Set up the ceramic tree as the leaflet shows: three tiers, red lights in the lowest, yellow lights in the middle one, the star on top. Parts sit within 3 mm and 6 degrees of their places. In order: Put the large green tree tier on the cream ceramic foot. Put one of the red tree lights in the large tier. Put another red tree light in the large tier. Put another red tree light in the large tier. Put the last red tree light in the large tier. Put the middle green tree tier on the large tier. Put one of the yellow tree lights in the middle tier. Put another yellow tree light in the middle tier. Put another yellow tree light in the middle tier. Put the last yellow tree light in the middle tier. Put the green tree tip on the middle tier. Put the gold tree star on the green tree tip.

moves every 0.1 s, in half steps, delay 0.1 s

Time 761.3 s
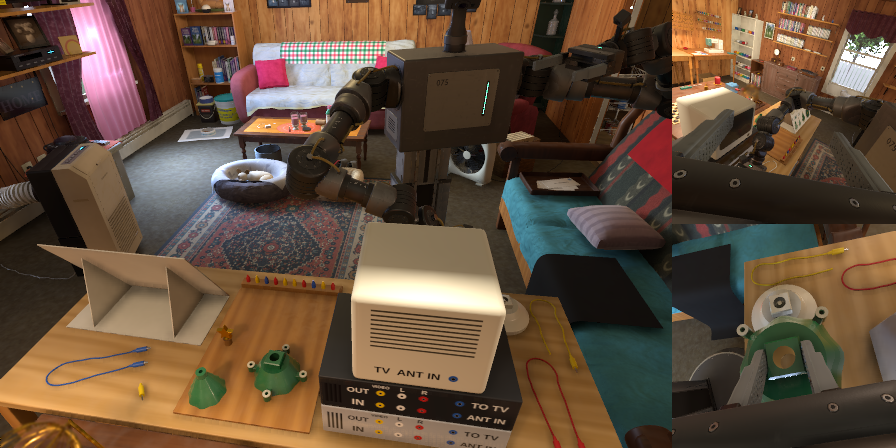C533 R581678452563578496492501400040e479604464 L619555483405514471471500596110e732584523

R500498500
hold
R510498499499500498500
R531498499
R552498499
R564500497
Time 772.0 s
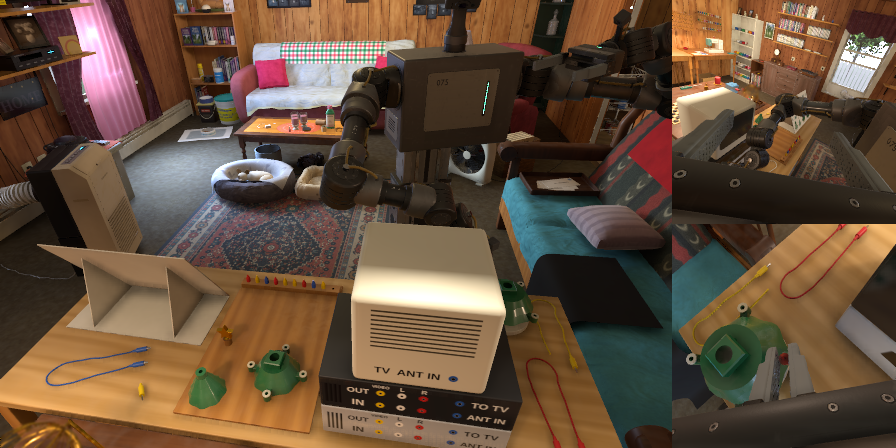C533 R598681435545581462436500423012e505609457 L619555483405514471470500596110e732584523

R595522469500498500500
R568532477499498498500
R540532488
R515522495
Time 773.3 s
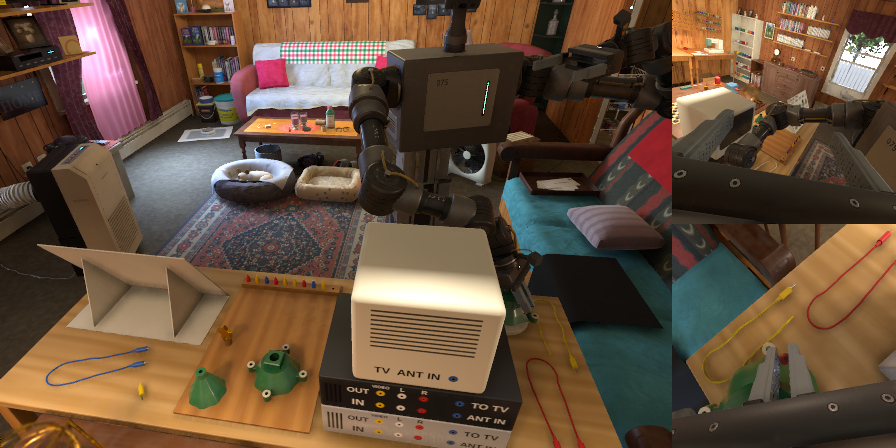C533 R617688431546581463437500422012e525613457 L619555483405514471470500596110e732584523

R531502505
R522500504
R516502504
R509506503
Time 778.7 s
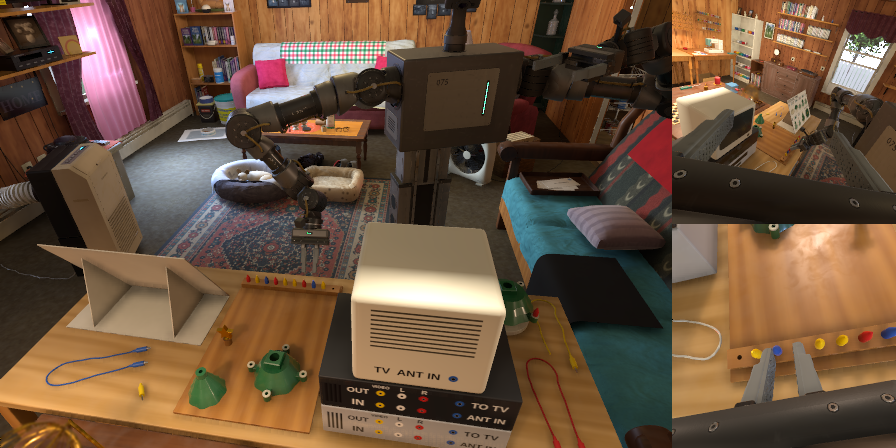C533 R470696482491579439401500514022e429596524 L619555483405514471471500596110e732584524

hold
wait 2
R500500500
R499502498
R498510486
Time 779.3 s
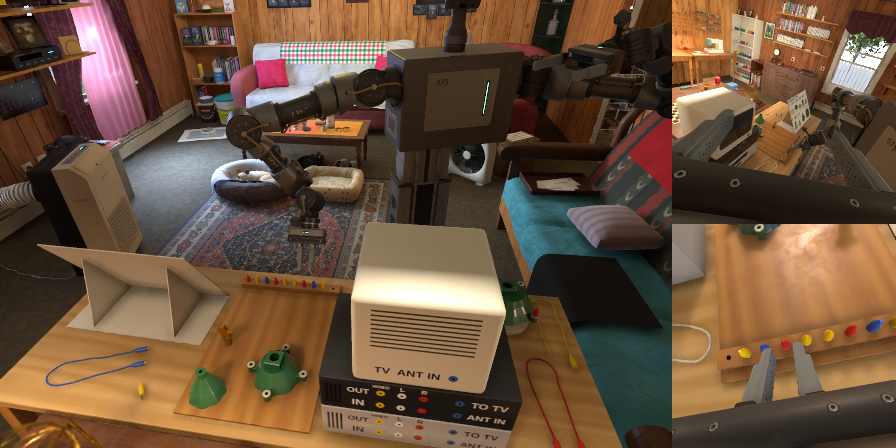C533 R468696483490578439401500516022e429596524 L619555483405514471471500596110e732584524

R496518472
R495522468
R496524474
R498526486
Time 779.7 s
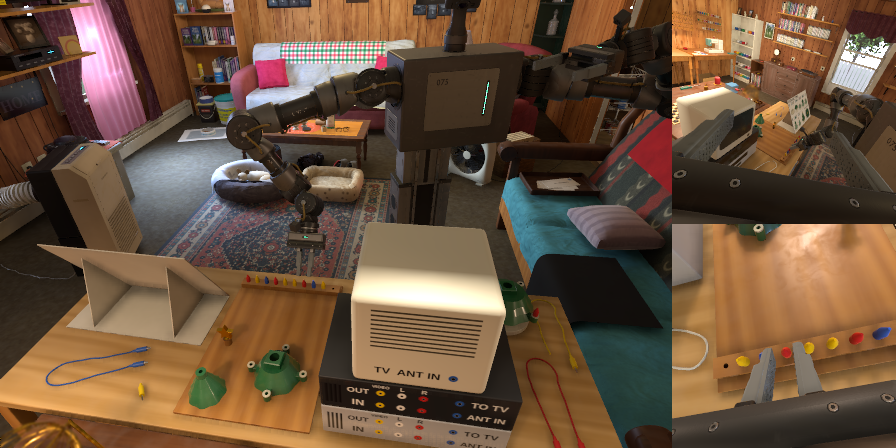C533 R468699478490578439401500516022e430598523 L619555483405514471470500596110e732584524

R498526494e508518485
R500522500
R500516500
R500510500
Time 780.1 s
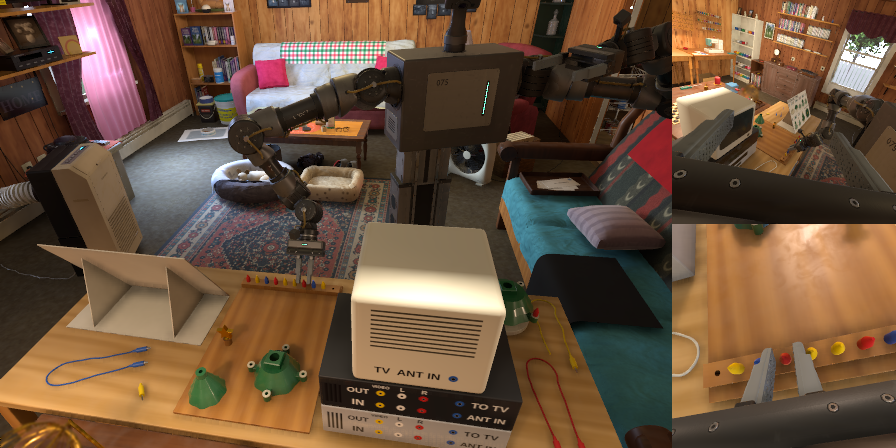C533 R467704477490578439401500516022e431601521 L619555483405514471470500596110e732584523

R500504500
hold
hold
R500500500501500502486
hold
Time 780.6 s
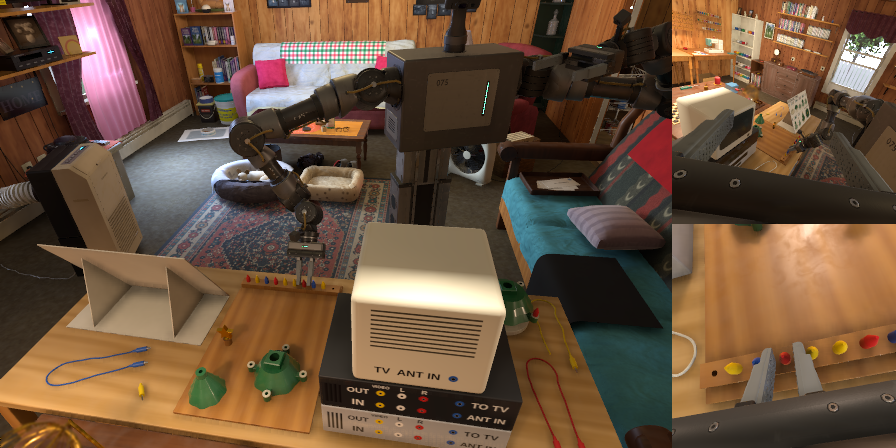C533 R467705477490578439401500516022e431601520 L619555483405514471471500596110e732584523

hold
hold
R500494500
R500482500
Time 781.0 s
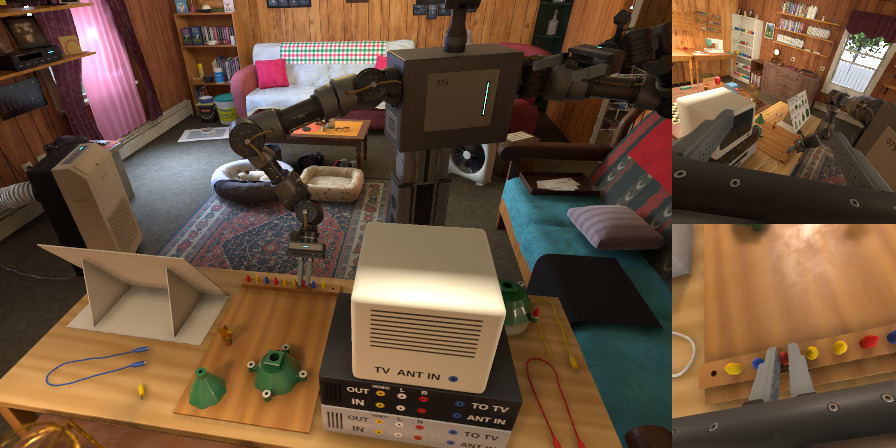C533 R467704477490578439401499516012e431601520 L619555483405514471471500596110e732584523

R502466499
R503448497
R521436487500494500500
R548430471500486500500
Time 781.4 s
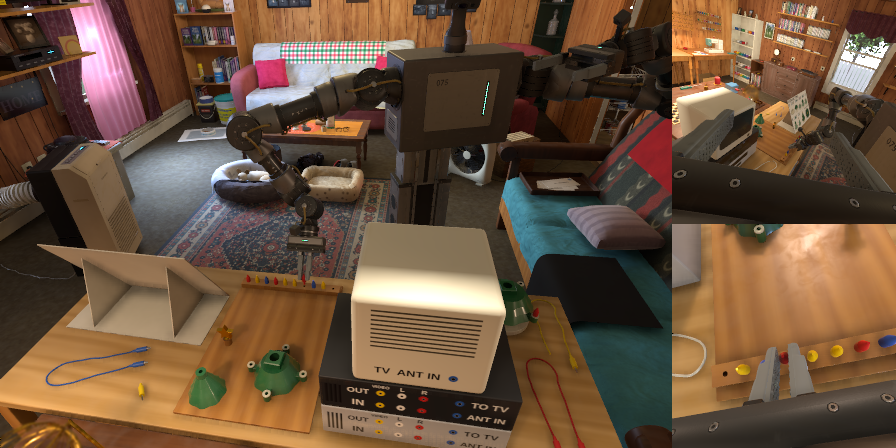C533 R468696476490578439401499515012e429595523 L619555483405514471471500596110e732584523

R580442453499476498500
R597462441499472498500
R609480440500468500500
R615490446500468500500
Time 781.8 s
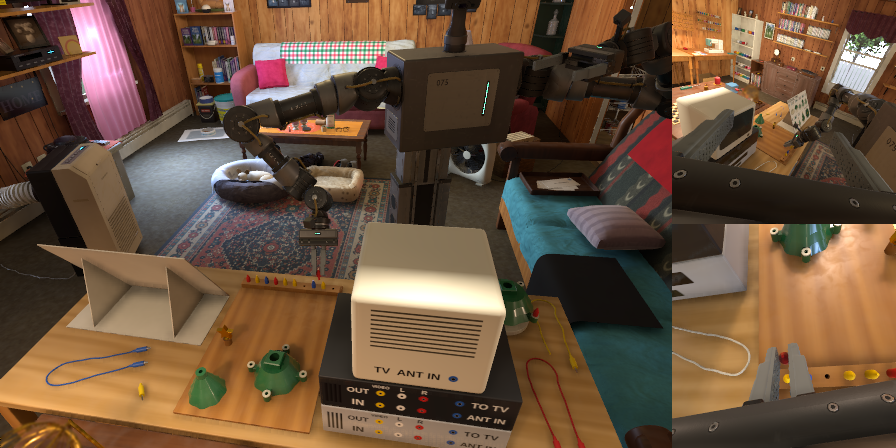C533 R485688466500578438400500499012e430594519 L619555483405514471470500596110e732584523

R622492455500466500500
R623492463502466499500
R627490470502466499500e539536430
R627490478500466500500e545534426
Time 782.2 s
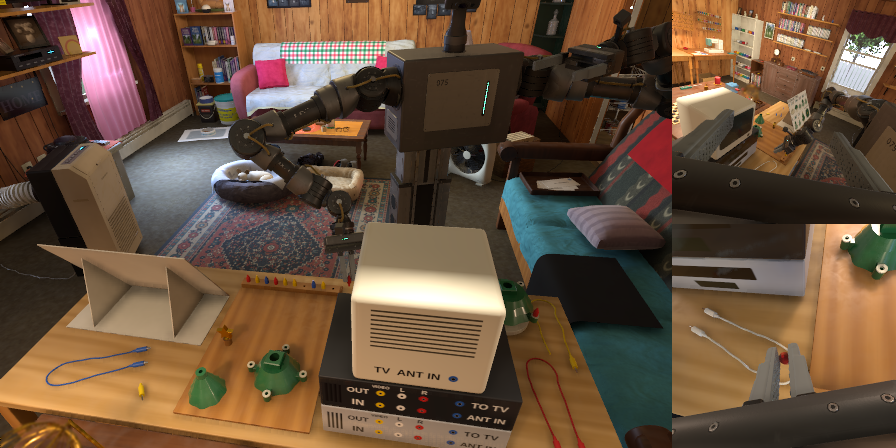C533 R508686458514578439403500477012e436602508 L619555483405514471470500596110e732584523

R631490486500464500500
R630492494500466500500
R629490499500466500500
R629492505502468499500
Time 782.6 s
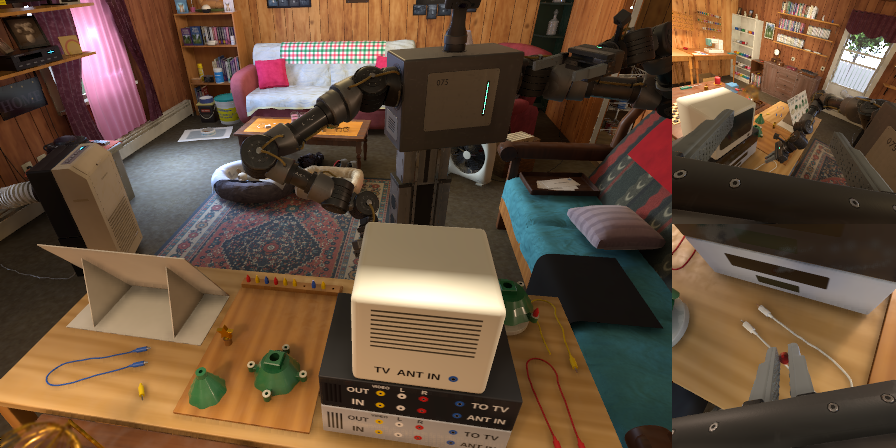C533 R533684456527578444410499456012e447610493 L619555483405514471470500596110e732584523

R628490508502468499500e588518411
R627492512502468499500e596512410
R626492516500468500500e604508414
R627492518500468500500
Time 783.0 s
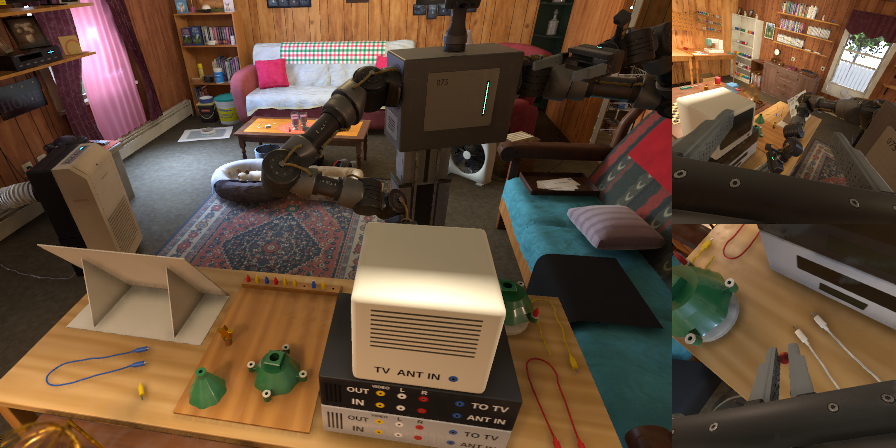C533 R557683457538578451422500438012e464613477 L619555483405514471470500596110e732584523

R628490522500468500500
R628490522500468500500
R628490522500468500500
R628490522500468500500
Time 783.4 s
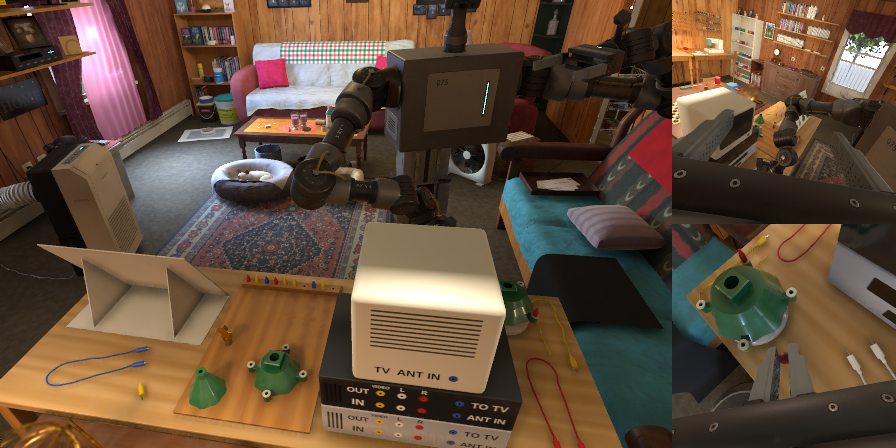C533 R581681461548578460436499423012e486614464 L619555483405514471470500596110e732584523

R626492523500468500500e618492462
R624496523500468500500
R619506521500466500500
R612522518500464500500
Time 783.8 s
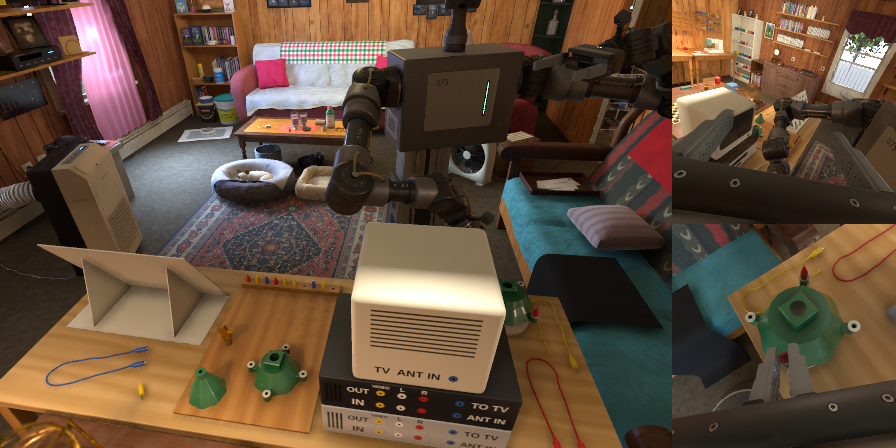C533 R605681464555578471454499411012e508614458 L619555483405514471471500596110e732583523

R588534513500468500500
R557538508500474500500
R528528504502484499500
R509516502
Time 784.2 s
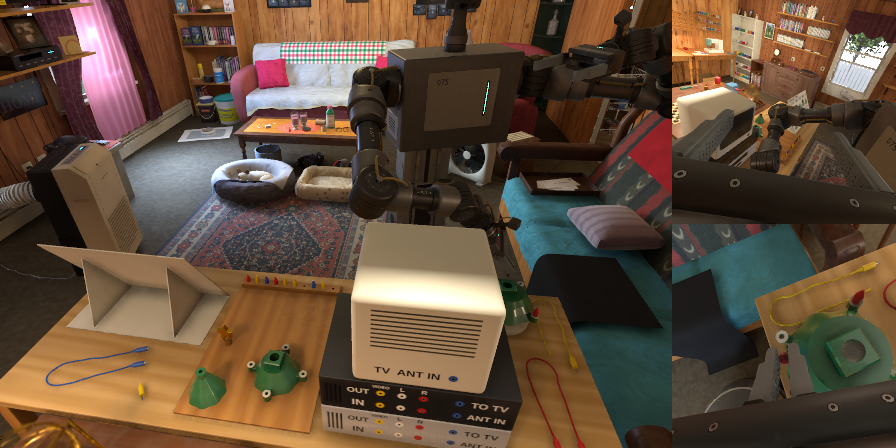C533 R618687466559579481470499404012e517617459 L619555483405514471470500596110e732583523

R500504500499498498500
hold
hold
R511502497
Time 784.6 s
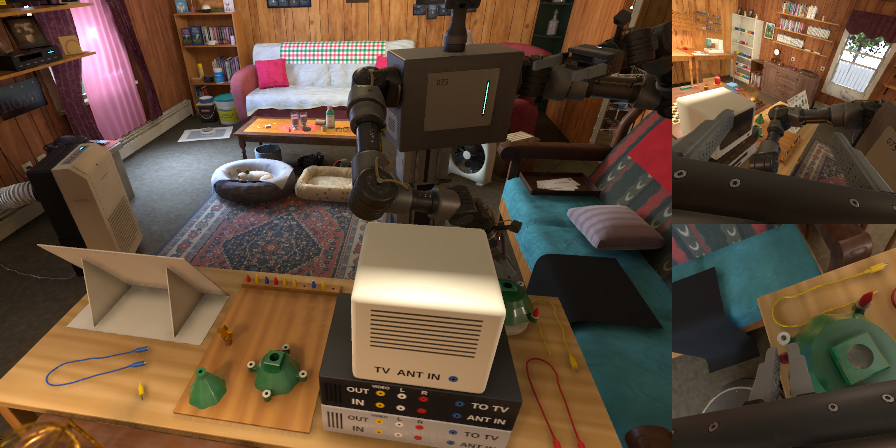C533 R618687466559578482471499404012e517618459 L619555483405514471471500596110e732584523

R525502494
R535502492502500499500
R535502492
R527502492
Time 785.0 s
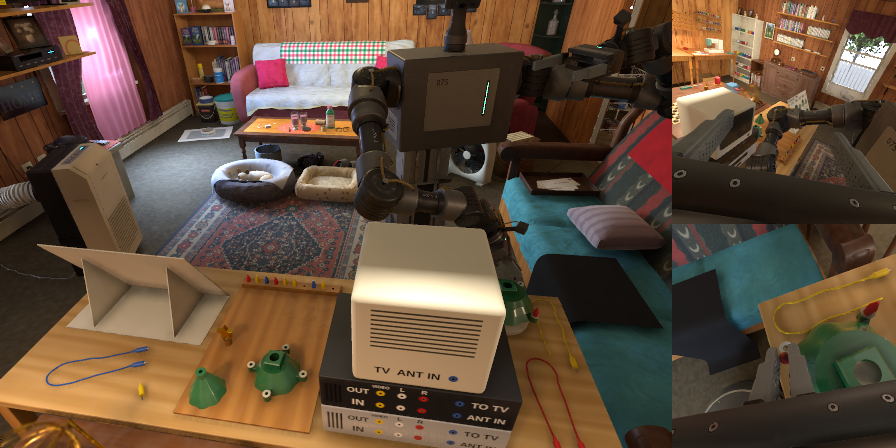C533 R623688464560578482471500404012e522618459 L619555483405514471470500596110e732584524

R519504494
R510508497
R504512499
R498512501
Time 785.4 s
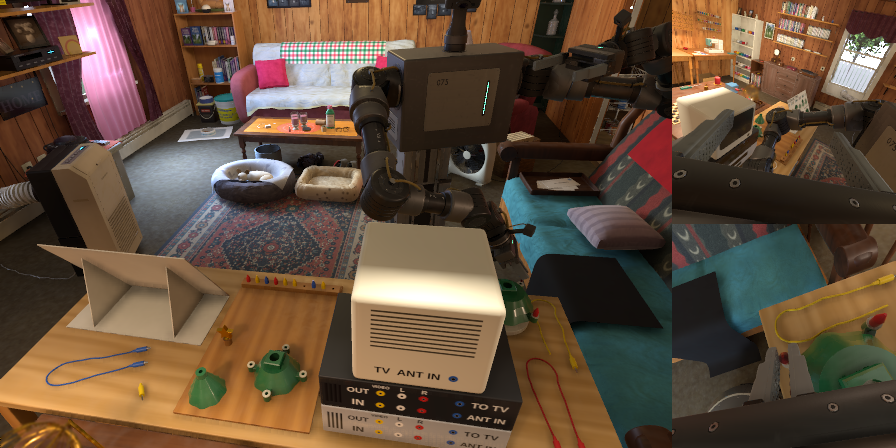C533 R626689464560578482471500404012e524619460 L619555483405514471471500596110e732584523

R498512501
R498514501
R500516500
R500518500
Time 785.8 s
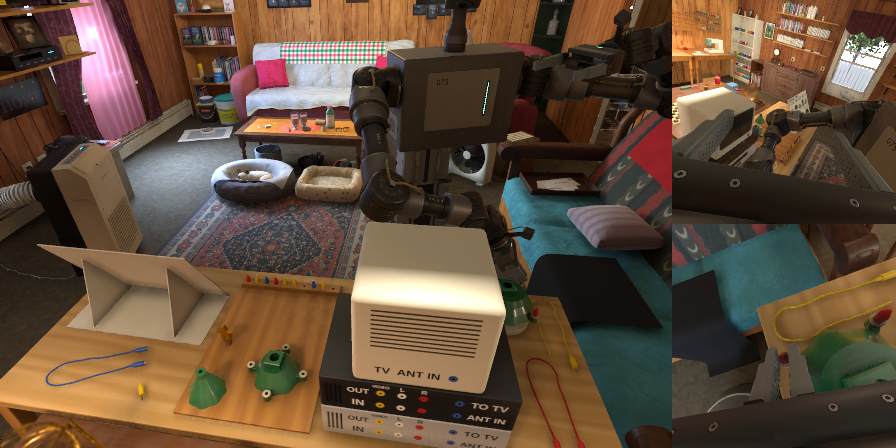C533 R626692464559578482471500404012e524621461 L619555483405514471471500596110e732584523

R500516500
R501512502
hold
hold
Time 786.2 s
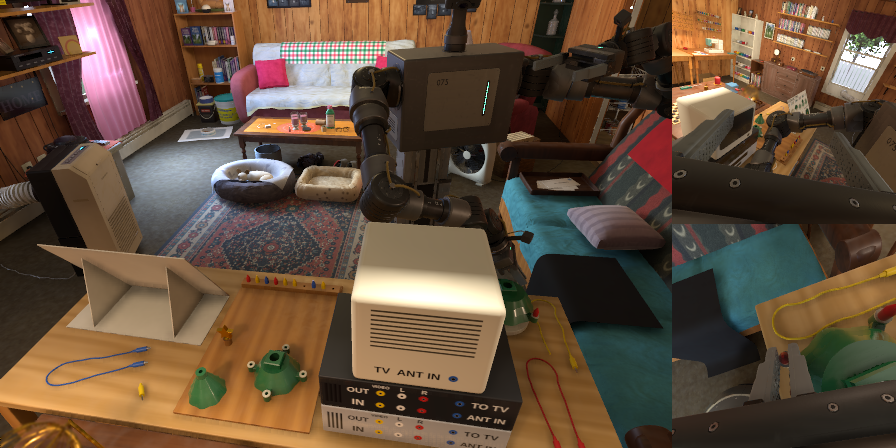C533 R626694464560578482471500404012e524622461 L619555483405514471471500596110e732584523

hold
R498502501501500502510
hold
hold
hold
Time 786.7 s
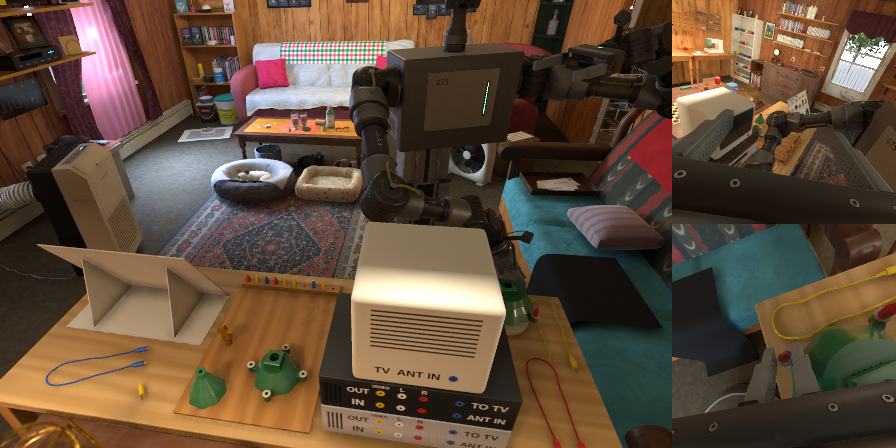C533 R626695464559579482471500404022e525622461 L619555483405514471471500596110e732584524

R500490500
R500474500
R493450498
R479426494
